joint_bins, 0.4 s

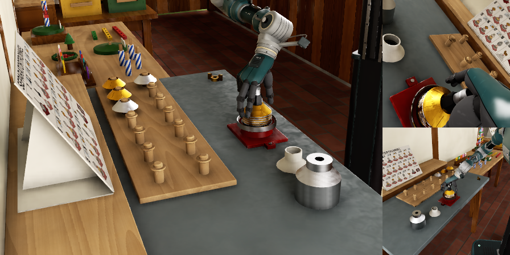R joints 25 46 -65 120 7 -72 72, 430 -97 84, 1 4 -100, 100 0 1, 96, tips 15 -12 123, 23 104 125, 7 106 125, -10 40 66, -21 39 59. Torso joints 825. Base. Camera 1467 656 615, -65 -63 -42, -68 73 -4

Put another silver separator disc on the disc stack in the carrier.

143 136 139 154 152 102 120 255 128 128 128 128 128 128 128 128 128 128 128 128 128 128 128 128 128 128 128
